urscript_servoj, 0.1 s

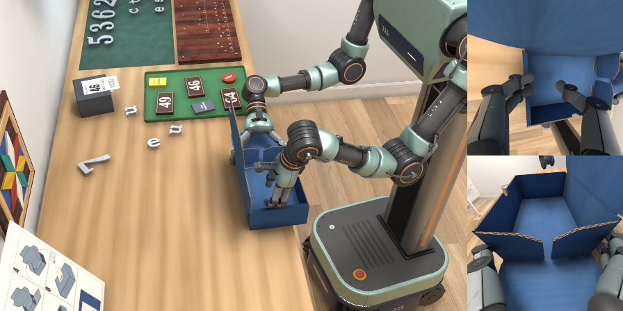R joints 8 -5 84 60 -80 8, 508 6 853, 18 89 -41, 98 -20 0, 126, tips 0 -86 139, 12 91 135, -12 88 138. L joints 26 4 98 22 -111 87, 561 197 932, 19 -28 -94, -22 -95 23, 34, tips 0 26 146, 12 -25 147, -12 -25 147. Torso joints 728. Base. Camera 937 1055 1957, -22 -69 -69, -95 31 0
servoj([0.1468, -0.0905, 1.4695, 1.0420, -1.3961, 0.1314]) # right
rq_move(0) # right
set_thumb([0.000, -0.086, 0.139]) # right
set_index([0.012, 0.091, 0.135]) # right
set_middle([-0.012, 0.088, 0.138]) # right
servoj([0.4477, 0.0764, 1.7185, 0.3806, -1.9451, 1.5270]) # left
rq_move(186) # left
set_thumb([0.000, 0.026, 0.146]) # left
set_index([0.012, -0.025, 0.147]) # left
set_middle([-0.012, -0.025, 0.147]) # left
set_torso([0.728])
set_base([0.000, 0.000, 0.0000])

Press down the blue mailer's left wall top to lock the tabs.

servoj([0.1473, -0.0907, 1.4686, 1.0419, -1.3958, 0.1304]) # right
set_thumb([0.000, -0.083, 0.141]) # right
set_index([0.012, 0.087, 0.138]) # right
set_middle([-0.012, 0.086, 0.139]) # right
servoj([0.4225, 0.0857, 1.7074, 0.3853, -1.9108, 1.5158]) # left
set_thumb([0.000, 0.025, 0.145]) # left
set_index([0.012, -0.026, 0.147]) # left
set_base([0.000, 0.000, 0.0001])
